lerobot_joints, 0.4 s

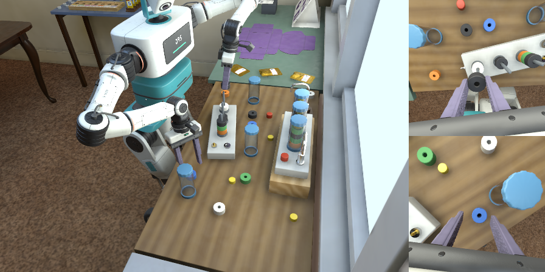R joints 85 71 -108 140 -119 79 -75, 315 -283 66, 15 -9 -99, -53 -85 0, 64. L joints 106 40 -100 129 -72 81 -78, 289 118 189, -13 -4 -99, 27 -96 0, 40. Torso joints 349. Base. Camera 795 -985 946, -38 65 -66, 89 45 -7
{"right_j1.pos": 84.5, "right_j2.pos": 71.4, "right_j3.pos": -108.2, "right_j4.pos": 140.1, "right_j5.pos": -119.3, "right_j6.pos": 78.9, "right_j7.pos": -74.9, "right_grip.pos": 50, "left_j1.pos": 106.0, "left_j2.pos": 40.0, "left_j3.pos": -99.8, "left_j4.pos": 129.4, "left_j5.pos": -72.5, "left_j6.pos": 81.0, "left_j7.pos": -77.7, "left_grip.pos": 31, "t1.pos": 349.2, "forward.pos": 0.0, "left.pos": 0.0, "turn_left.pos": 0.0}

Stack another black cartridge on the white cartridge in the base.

{"right_j1.pos": 82.4, "right_j2.pos": 72.7, "right_j3.pos": -109.3, "right_j4.pos": 139.1, "right_j5.pos": -122.1, "right_j6.pos": 77.2, "right_j7.pos": -73.5, "right_grip.pos": 50, "left_j1.pos": 105.3, "left_j2.pos": 38.9, "left_j3.pos": -99.9, "left_j4.pos": 130.8, "left_j5.pos": -73.3, "left_j6.pos": 79.9, "left_j7.pos": -75.4, "left_grip.pos": 0, "t1.pos": 349.2, "forward.pos": -0.2, "left.pos": 0.0, "turn_left.pos": 0.0}
